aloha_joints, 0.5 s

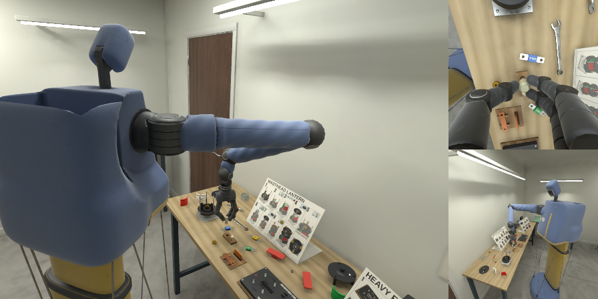R joints 90 59 -124 132 -63 -26 -153, 489 -334 975, 7 -3 -100, 64 -76 6, 11, tips 0 -18 177, 15 15 178, -15 16 179. Torso joints 935. Base. Camera -682 -696 1780, 90 30 -32, 32 -95 3
[1.569, 1.027, -2.160, 2.296, -1.108, -0.456, -2.663, 0.07, 0.000, -0.018, 0.177, 0.015, 0.015, 0.178, -0.015, 0.016, 0.179, 0.935, 0.000, 0.000, 0.000]

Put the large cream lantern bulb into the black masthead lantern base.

[1.724, 0.878, -2.065, 2.312, -1.235, -0.232, -2.400, 0.00, 0.000, -0.009, 0.173, 0.015, 0.008, 0.175, -0.015, 0.008, 0.176, 0.926, 0.000, 0.000, 0.001]
